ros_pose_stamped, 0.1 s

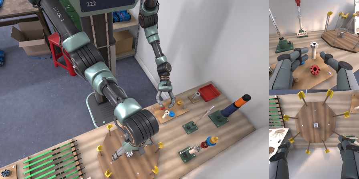R 611 -110 1038, 0 0 -100, 0 100 0, 126, tips 0 -75 146, 12 74 147, -12 74 147. L 444 207 859, 85 -39 -35, -42 -91 0, 30, tips 0 24 145, 12 -23 147, -12 -23 147. Base. Camera 709 -212 1633, -47 32 -82, 44 89 9
right_pose: {position: {x: 0.6106, y: -0.1099, z: 1.0383}, orientation: {x: -0.001, y: -1.000, z: 0.000, w: 0.001}}
right_gripper: {position: 0.1261}
right_thumb: {thumb_x: 0.0000, thumb_y: -0.0749, thumb_z: 0.1456}
right_index: {index_x: 0.0115, index_y: 0.0736, index_z: 0.1467}
right_middle: {middle_x: -0.0115, middle_y: 0.0736, middle_z: 0.1467}
left_pose: {position: {x: 0.4439, y: 0.2073, z: 0.8595}, orientation: {x: 0.801, y: -0.175, z: 0.558, w: 0.124}}
left_gripper: {position: 0.0303}
left_thumb: {thumb_x: 0.0000, thumb_y: 0.0245, thumb_z: 0.1453}
left_index: {index_x: 0.0115, index_y: -0.0230, index_z: 0.1466}
left_middle: {middle_x: -0.0115, middle_y: -0.0230, middle_z: 0.1466}
base: {forward: 0.0000, left: 0.0000, turn_left: 0.000}

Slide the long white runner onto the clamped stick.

right_pose: {position: {x: 0.6108, y: -0.1099, z: 1.0381}, orientation: {x: -0.001, y: -1.000, z: 0.000, w: 0.001}}
left_pose: {position: {x: 0.4484, y: 0.2051, z: 0.8564}, orientation: {x: 0.801, y: -0.175, z: 0.558, w: 0.124}}
left_gripper: {position: 0.0306}
left_thumb: {thumb_x: 0.0000, thumb_y: 0.0247, thumb_z: 0.1453}
left_index: {index_x: 0.0115, index_y: -0.0233, index_z: 0.1467}
left_middle: {middle_x: -0.0115, middle_y: -0.0233, middle_z: 0.1467}
base: {forward: -0.0002, left: -0.0002, turn_left: 0.000}
